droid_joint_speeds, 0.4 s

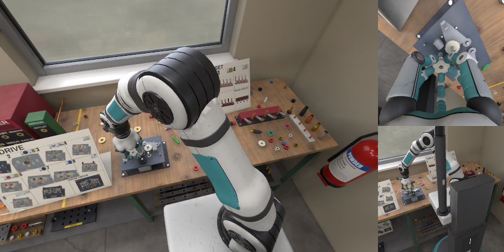R joints -40 30 108 0 42 133, 455 327 989, 0 0 -100, -7 -100 0, 31, tips 0 -22 147, 22 -7 146, 14 20 147, -14 20 147, -22 -7 146. Torso joints 763. Base. Camera 14 172 1701, 59 -14 -80, -23 -97 0

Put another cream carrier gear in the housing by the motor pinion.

[-0.01, 0.03, -0.01, 0.00, -0.02, 0.01, 0.89, 0.000, 0.000, 0.000, 0.000, 0.000, 0.000, 0.000, 0.000, 0.000, 0.000, 0.000, 0.000, 0.000, 0.000, 0.000, 0.000, 0.000, 0.000, 0.000]
